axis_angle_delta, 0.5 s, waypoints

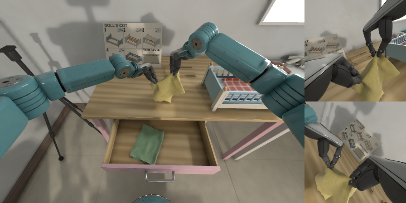R 660 -104 967, -1 5 -100, 95 30 1, 0, tips 15 37 125, 21 50 126, 3 51 125. L 654 -15 920, 0 -53 -85, -98 18 -11, 0, tips 12 -40 124, 21 -46 124, 6 -49 125. Base. Head 0 49. Camera 165 0 1312, 66 0 -75, 0 -100 0

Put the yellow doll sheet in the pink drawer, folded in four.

right position: -0.3 0.0 1.0; thumb: 0.3 3.1 -1.4; index: -0.2 -1.9 -0.9; middle: 0.1 -0.9 -0.5
left position: -0.3 -0.6 -1.0; rotation: -1.00 0.00 0.00 10.7; thumb: 0.8 -3.7 -2.0; index: -0.4 2.2 -1.2; middle: -0.1 1.3 -0.7
base: 0.0 0.0 0.0
